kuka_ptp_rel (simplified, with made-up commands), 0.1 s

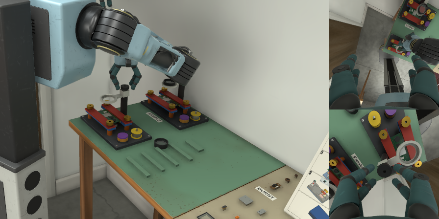R joints 57 23 -71 103 -119 101 121, 414 -38 154, 0 0 -100, -67 74 0, 39, tips 19 -28 131, 19 27 131, -19 26 131, -19 -26 131. L joints 128 36 -97 104 -57 97 -22, 397 108 438, 0 0 -100, 0 -100 0, 112, tips 19 66 131, 19 -66 131, -19 -66 131, -19 66 131. Torso joints 756. Base. Camera -737 -825 759, 79 42 -45, 50 -86 8

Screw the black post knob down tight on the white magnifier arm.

R: PTP_REL {A1 1.38, A2 0.33, A3 -1.60, A4 0.28, A5 0.96, A6 -1.00, A7 -11.80}
R: GRIP(38.7)
